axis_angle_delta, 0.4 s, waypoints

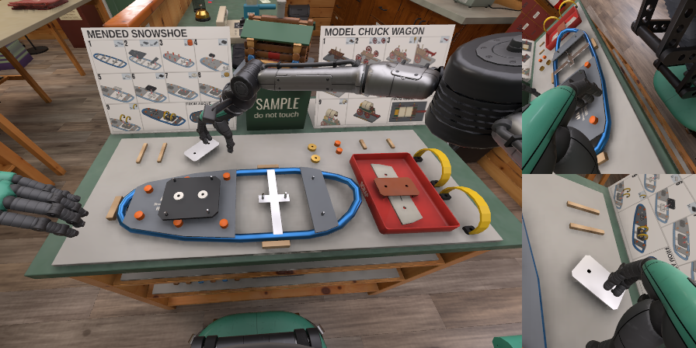R 567 84 894, -2 -1 -100, 58 81 -2, 65, tips 15 7 125, 24 87 126, 6 87 125, -10 40 66, -21 39 60. L 296 360 958, 0 0 -100, -1 100 0, 96, tips 15 28 113, 21 -122 114, 4 -123 115, -13 -123 111, -29 -118 91. Base. Head -3 43. Camera 141 -5 1278, 63 -4 -78, -6 -100 1

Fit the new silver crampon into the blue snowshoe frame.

right position: 3.4 5.3 -1.1; rotation: -0.04 -0.21 -0.98 6.8; gripper: 6.5; thumb: 0.0 0.0 0.0; index: 0.0 0.0 0.0; middle: 0.0 0.0 0.0; ring: 0.0 0.0 -0.1; little: -0.1 0.0 0.0
left position: 0.0 0.0 0.0; rotation: -0.98 0.09 0.19 0.1; index: 0.0 0.0 -0.1; middle: 0.0 0.0 0.0; ring: 0.0 -0.1 0.0; little: 0.0 -0.1 -0.1
base: 0.0 0.0 0.0
